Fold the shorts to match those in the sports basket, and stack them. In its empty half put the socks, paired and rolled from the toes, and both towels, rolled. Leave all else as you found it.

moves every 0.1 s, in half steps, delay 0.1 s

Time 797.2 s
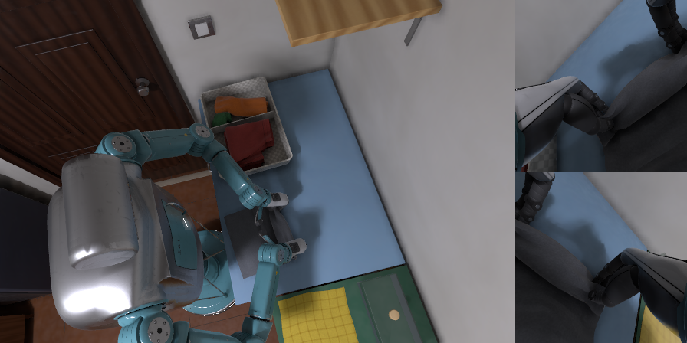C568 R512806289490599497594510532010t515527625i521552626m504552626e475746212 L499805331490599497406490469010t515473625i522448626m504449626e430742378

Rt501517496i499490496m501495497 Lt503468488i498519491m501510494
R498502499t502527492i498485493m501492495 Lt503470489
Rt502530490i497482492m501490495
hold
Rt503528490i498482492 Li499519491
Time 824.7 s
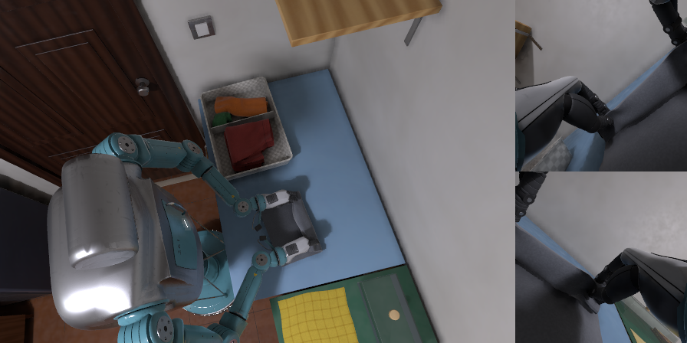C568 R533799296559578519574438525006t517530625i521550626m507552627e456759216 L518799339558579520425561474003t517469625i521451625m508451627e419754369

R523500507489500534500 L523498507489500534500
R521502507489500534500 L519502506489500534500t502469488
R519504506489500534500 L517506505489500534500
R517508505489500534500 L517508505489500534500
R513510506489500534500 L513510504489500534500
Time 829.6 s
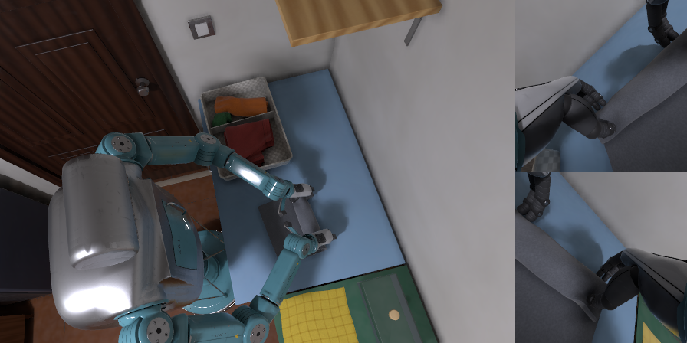C568 R538804298500600499595500532040t515520624i521574626m504575625e477746228 L523804340499600500405499469040t515481624i521426625m504425625e437742368

R500492500t500499500 L500492500
R500486500 L500486500
R500482500 L500482500
R500482500 L500482500
R500482500 L500482500
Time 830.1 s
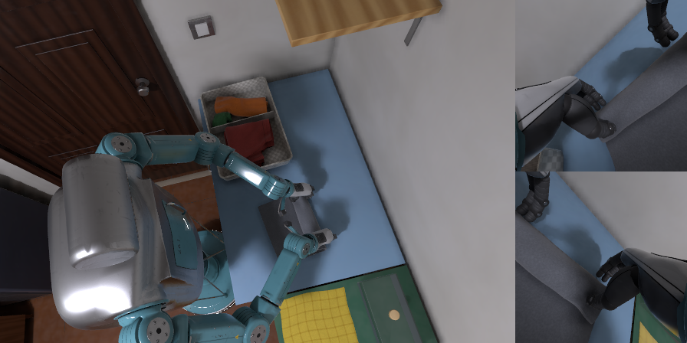C568 R538801298500600499595500532040t515519624i521574626m504575625e477746227 L523801340499600500405499469040t515481624i521426625m504425625e437741369

R500482500 L500482500
R500484500 L500484500
L500492500
hold
R500500500
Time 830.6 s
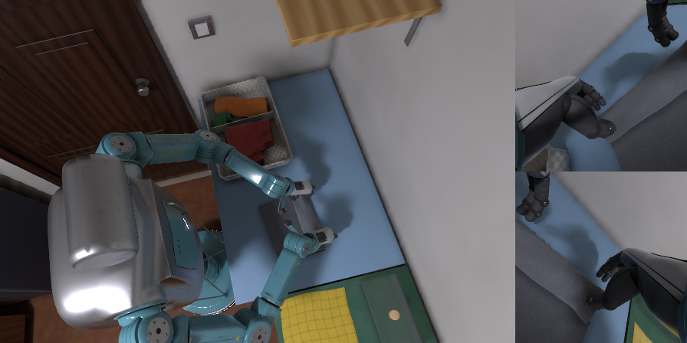C568 R538797298500600499595500532040t515519624i521574626m504575625e478745226 L523797340499600500405499469040t515481624i521426625m504425625e437740370

L500500500
hold
R492494498 L492494498
R482486496 L485486493
R469480492502500501500 L472478489501498498500
R458476487 L463474486
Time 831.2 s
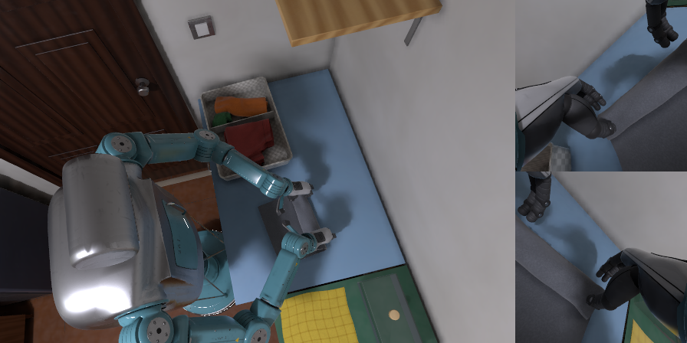C568 R536795297500600499595500532040t515519624i521574626m504575625e478746225 L521795339499600500405499469040t515481624i521426625m504425625e436741371

R450482484 L457480484
R449492484 L452492485
R447500483 L449500484e478510516
R447502481 L446502485
R445502480e481506467 L444502484
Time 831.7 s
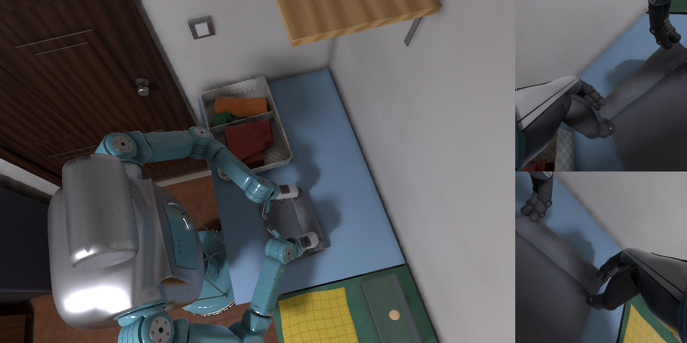C568 R523792293500600500595500532040t515519624i521574626m504575625e473749217 L508792335500600500405500468040t515481624i521426625m504425625e430743376

R446502478 L444502486
R446504478 L444504486
R445506480 L444504484
R449510482 L448510485
R454518481 L449518488
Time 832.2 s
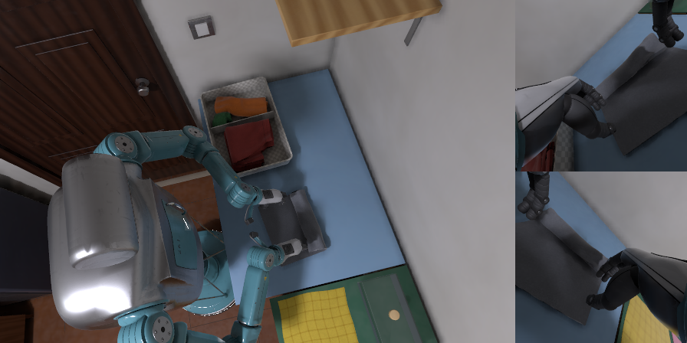C568 R507793287500600500595500532040t515519624i521574626m504575625e466751207 L492793331500600500405500468040t515481624i521426625m504425625e421748379

R461522483 L459522489
R470520488 L471518493e487506502
R483512495 L484512497e495502503
L494506498e499500502
hold
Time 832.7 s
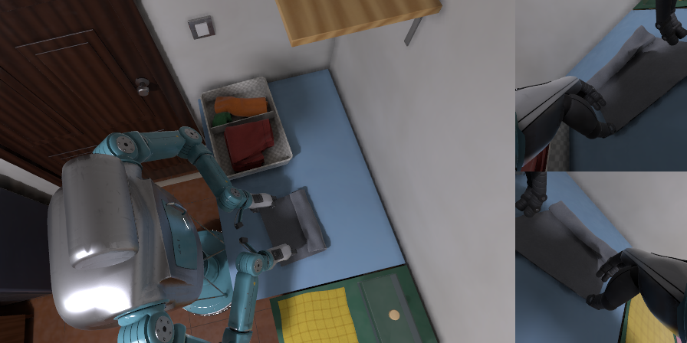C568 R501797284500600500595500532040t515519624i521574626m504575625e461753204 L485797329500600500405500468040t515481624i521426625m504425625e417750380

hold
hold
R501506498501500496500t500501500i500499500 L498504499501500496500t500499500
R501514496502500492500t500506499i500496499m500498500 L495512496502500492500t500494500i500503500m500502500
R502522494504500489500t500502500i500497500 L492522493504500489500t500498500i500502500
R500528494504502487500t500505500i500497500 L492528493504500487500t500495500i500504500
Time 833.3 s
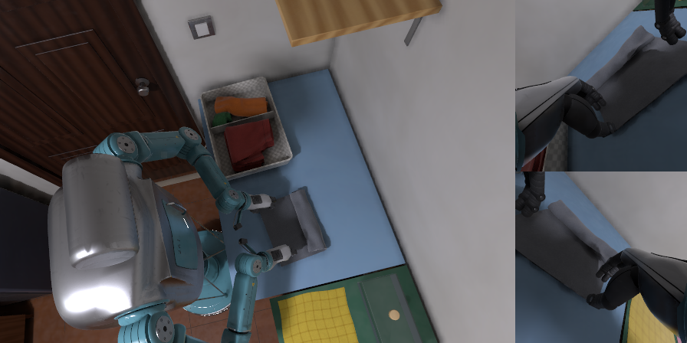C568 R501800283505600502595495532035t515522624i521572625m504573625e459754202 L485799328505600502405505468035t516478624i521428625m504427625e415751379

R499530496504502489500t501509498i500494499m500497499 L495530496504500489500t500489498i500508499m500505499
R498530499503500490500t500499500i500501500m500499500e489504494 L497530497503500490500t500501500i500500501m500501500
R499524502t500497500i500502500 L498524499i500498500
R500518500 L500518500
R500510500
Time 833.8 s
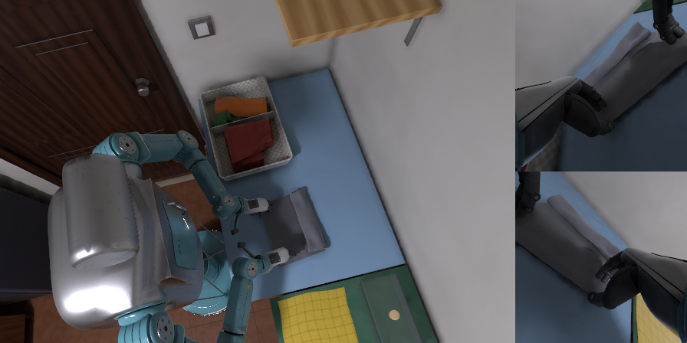C568 R501806283512599504594488531033t515523624i521571625m504572625e457755201 L484806328511599504406512468033t515477624i521429626m504429625e412753377

hold
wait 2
R500502500 L500502500
L500504500
R500502500 L500506500
R500502500 L500506500
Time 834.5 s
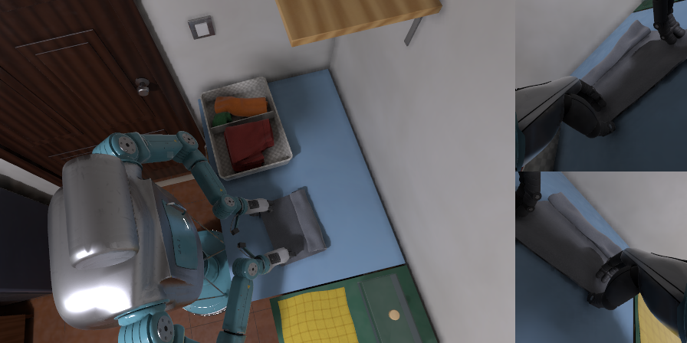C568 R501807283511599504594488531034t515522624i521572625m504572625e456755202 L484807328511599504406512468035t515478624i521428625m504428625e412754377

R500504500 L500506500
hold
hold
Rt500499501
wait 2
Rt500505500i500496500m500495500 Lt500495500i500504500m500504500
R502504501 L501506503
Rt500506500i500496500 L501504503i500504500m500505500
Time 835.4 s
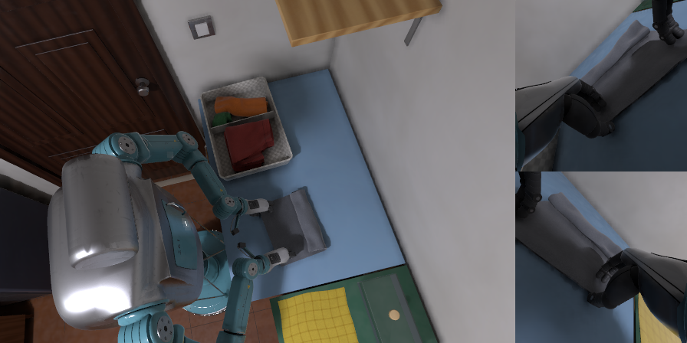C568 R501807283511599504594488531031t515523625i521570625m504570625e456755202 L484807327511599503406512468032t515477624i521430625m504430625e412754377

Rt500505500i500496500m500495500 Lt501495500i500504500m500505500
R503504499t500505500i500496500 Lt501496500i500504500m500505500
Rt500505500i500496500m500495500 Lt500496500i500504500m500505500
Rt500505500i500496500m500495500 Lt500495500i500504500m500505500
Rt500506500i500496500m500495500 L501504503t500495500i500504500m500505500
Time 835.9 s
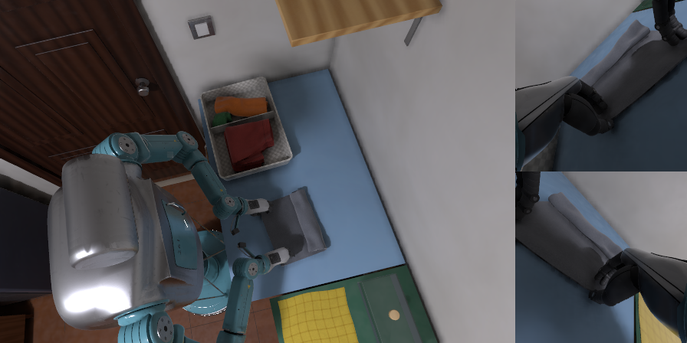C568 R501807283511599504594488531020t515529625i521564625m504563625e456755202 L485807328511599503406512468022t515473624i521436625m504437625e412754377

Rt500506499i500495500m500495500 Lt500495500i500504500m500505500
Rt500506499i500495500m500495500 L501506503t500495500i500505500m500505500
Rt500506500i500495500m500495500 Lt500494500i500505500m500505500
R500504500i500495500m500495500 L499504502502500501500t500494500i500505500m500506500
Rt500505500i500494500m500494500 Lt500493500i500505500m500506500
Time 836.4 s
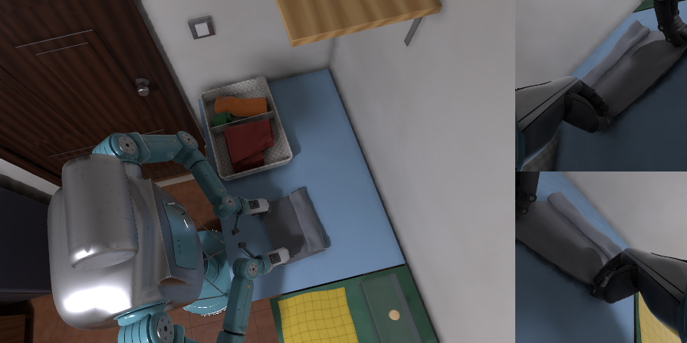C568 R502807283511599504594488531007t515535625i521558626m504556626e456755202 L485807328512599504406512468009t515467625i521443625m504443626e412754377

Rt500508499i500494499m500494499 L499506502t500492499i500505500m500506499
Rt500509499i500493499m500493499 Lt500491499i500506500m500501499
Rt500509499i500494499m500498499 Lt500496499i500506499
Rt501504499i500495499 Li500507498
Rt501508497m500495498 Lt501485495i499508496m500507497
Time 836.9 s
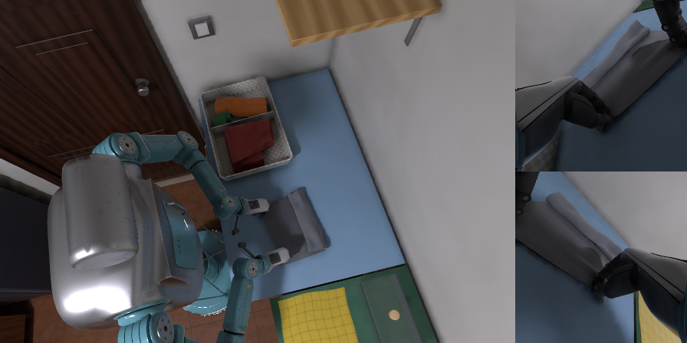C568 R502807283512599504594488531000t514539626i521551626m504553627e456755202 L485807328512599504406512468004t515465626i521447626m504445626e412754377

Rt502518493i499492496m501491496 L499506502t502475491i498514494m501510496
Rt503527489i498487494m501488495 Lt503467486i498518491m501512495
R501504498t504528487i498485492m501488494 Li498517492
R503504499
L501506503t503471487
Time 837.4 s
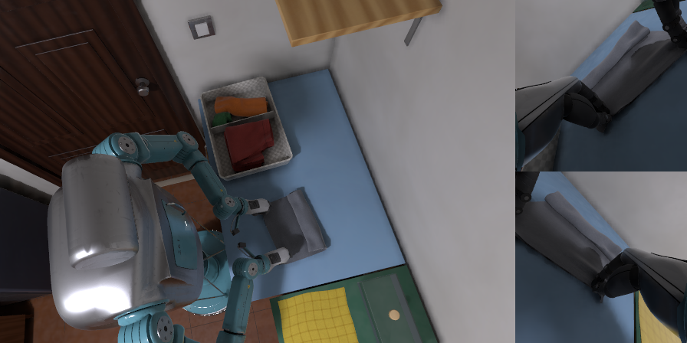C568 R502807283512599504594488531000t514543624i521548625m504552626e456755202 L485807328512599504406512468000t516462625i521449625m505448625e412754377

R503504499 L501506503
R504506499 L501506503
L503506503
R504504499
L503506503
R504504499
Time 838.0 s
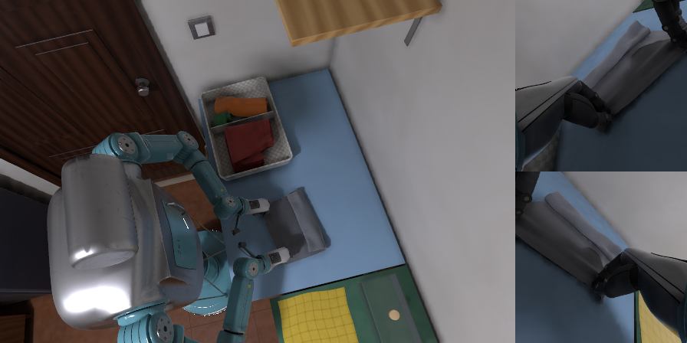C568 R502807283512599504594488531000t513543624i521548624m504552626e457755202 L485807328512599504406512468000t516462625i522450625m505448625e413754377

L503506503
R504506499
L503506505
R504504499
hold
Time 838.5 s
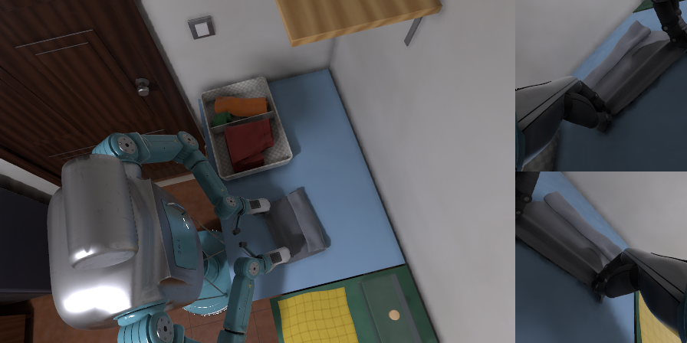C568 R503807284512599504594488531000t513543624i521548624m504552626e457755202 L486807328512599504406512468000t516462625i522450625m505448625e413753377

hold
hold
R503506499
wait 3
R497500497 L497500503
R491494495 L493496502
R486488491 L485492500
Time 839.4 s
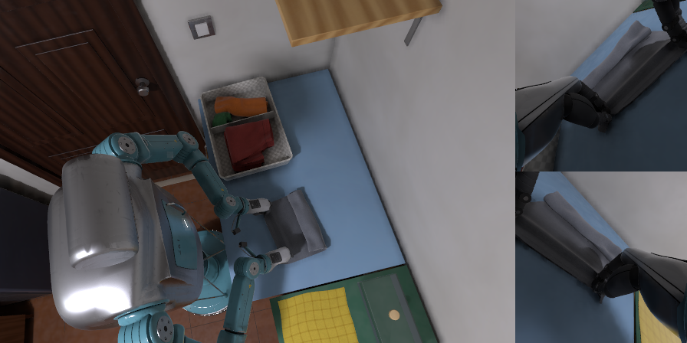C568 R502807283512599504594488531000t513543624i521549624m504552626e457755202 L486806328511599504406512468000t516462625i522450625m505449625e413753377

R480486491 L480490498
R476488490499500502500 L477490495499500502500t502471487
R473492491499500504500 L477492493
R473496491 L476494490499500504500
R471498491499500504500 L473496491
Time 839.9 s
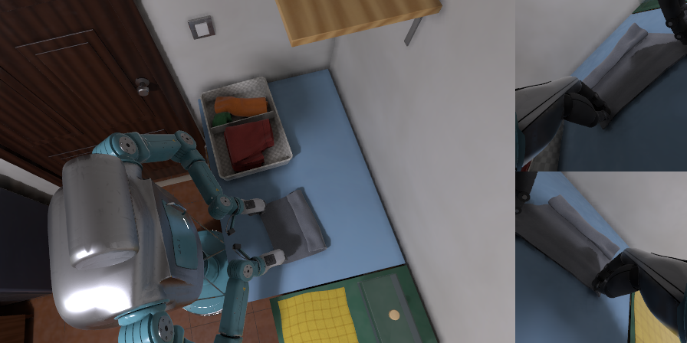C568 R496804281510599504594489531000t513545623i521549625m504549625e455755199 L480804327510599504406511468000t514455623i522451625m505452623e410754378

R470496490t504516494i499489496m501495497 L471498491499500504500
R467496492499500504500 L470498490
R468500490t504515494i499490496 L468500490499500502500
R468500490t502506497i500496498m499498498 L468500490499500502500t503480491i498514494m500503498e491502501
R471500491499500502500t502502498i500499499m499499499 L473500491499500504500t502489495i499508497m499500500
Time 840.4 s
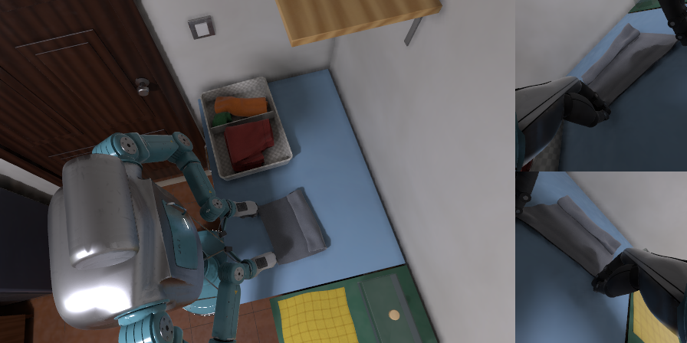C568 R488804278507600503595492531000t513544624i521550625m505550626e451755196 L472804324508600503406508468000t514455623i522451625m505452623e407755378

R481500494t501500499i501500500m499500500e498496493 L482498492t501497498i501503499m499498501
R490500497499500502500t501502499i500499500 L489500496t501501499i504502499m499497501
R496500499 Lm500497501
hold
Rm500499499 Li500501500
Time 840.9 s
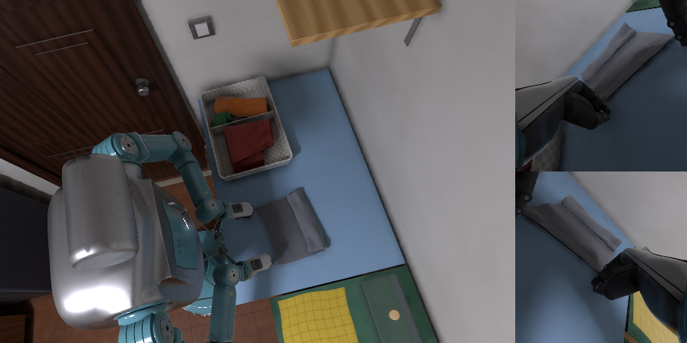C568 R484803277506600502595493531000t513543623i522551626m503551626e450754195 L468803323507600502405507468000t514458623i522449625m503449625e405755378

hold
R502498501t501499500i500502500m500502500 L503498499t501502501i500498501m500498501
R506494502t501486502i502514502m500510501 L506494500t500514502i502486502m500486502
R511488506t501473501i502529502m500528502 L510488501t500527502i501472502m500474502
R515484507t501470500i500528500m501529500 L514484502t500529500i500475500m500472500
R518484508i498518498m501520499 L518484504i498482498
R521488507i498509498m501509498 L521488507i498491498
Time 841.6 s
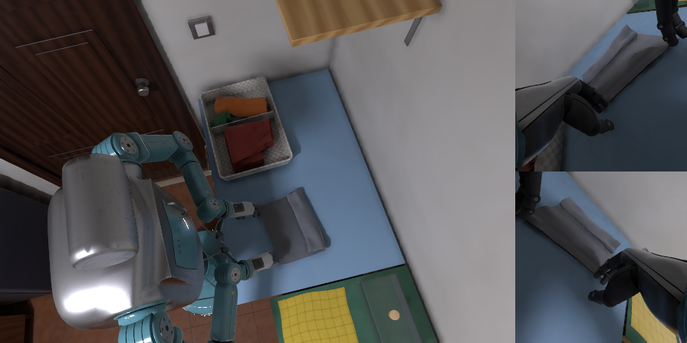C568 R487801278506600502595493531045t515517625i523577627m504577627e452754196 L471801323506600502405507468046t514484625i523424627m504422626e407755378

R521494507498498499500i499504499 L521492507t501503500i499495499m500498499
R521498507 L519498506
R521498507500500500500t501500501i499500500 L521500507t501499501i500500499
R523500507 L521500507
R523500507 L521500507
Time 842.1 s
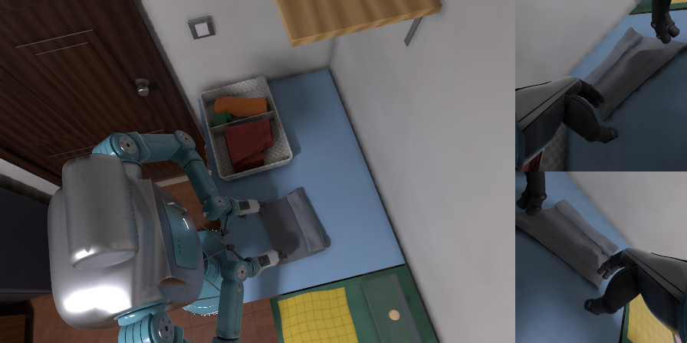C568 R492799280506600502594493532057t515510624i521583626m504582625e454754198 L476800325506600502405507468057t515490624i521417626m504418625e410754378

R523500507t500501500 L521500507
R523500507 L523502507
R525502508 L523502507i500500501
R527502509 L525500508
R525502508 L525502508e516492503
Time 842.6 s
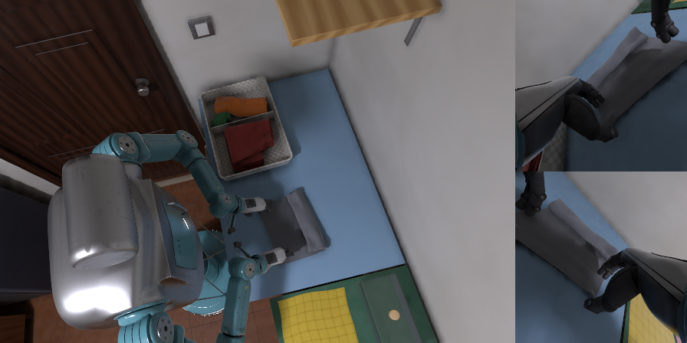C568 R498800282506600502595493532056t515511625i521583626m504582625e457754201 L481800326506600502405507468056t515489625i521418625m504418625e412753378

R523502507 L521502507
R519502506 L515502507
R511502504 L510500503
L504502501
hold
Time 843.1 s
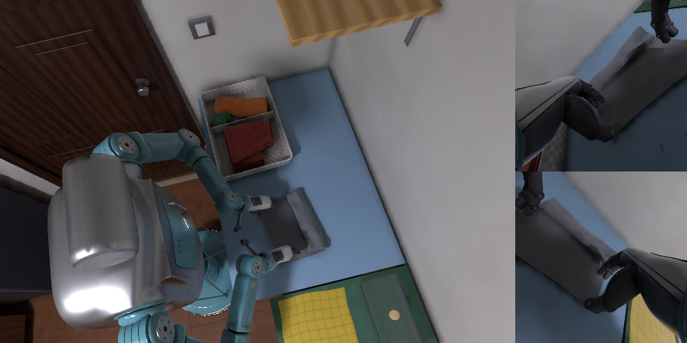C568 R503800284506600502595493532056t515511625i521583626m504582625e459754203 L486800328506600502405507468056t515489625i521418626m504418625e415752378

hold
L500500500
R500500500
R500504500 L500504500
R500508500 L500508500
R500514500 L500514500
R500518500 L500518500
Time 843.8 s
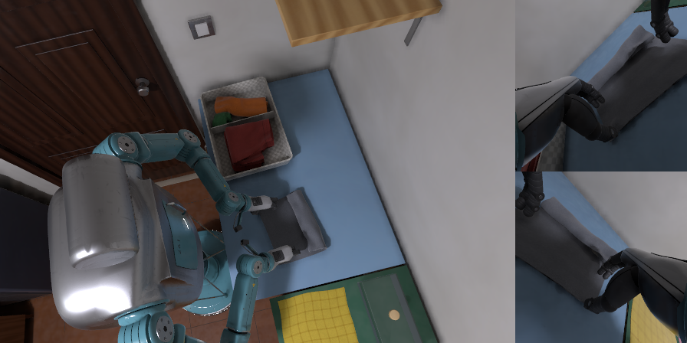C568 R503801284506600502595493532056t515511625i521583626m504582625e459754203 L487801328507600502405507468056t515489625i521418626m504418625e415752378

R500520500e500500500 L499520502
R498518499 L500518500
R500514500 L500514500
R500510500 L500510500
R500506500 L500506500500502500500
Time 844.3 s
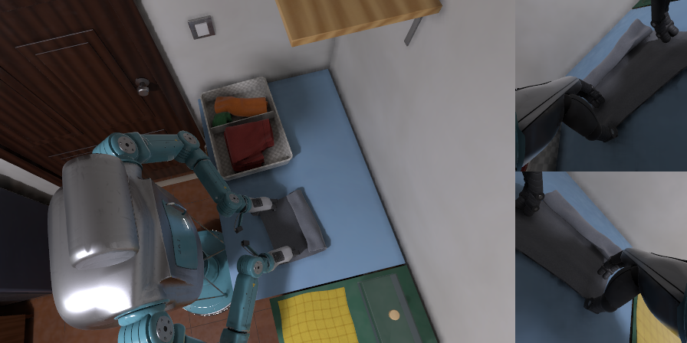C568 R503806284506600502595493532056t515511625i521583626m504582625e459754203 L486806328506600502405507468056t515489625i521418626m504418625e414753377

hold
hold
hold
R500502500
L500504500
R500504500 L500506500
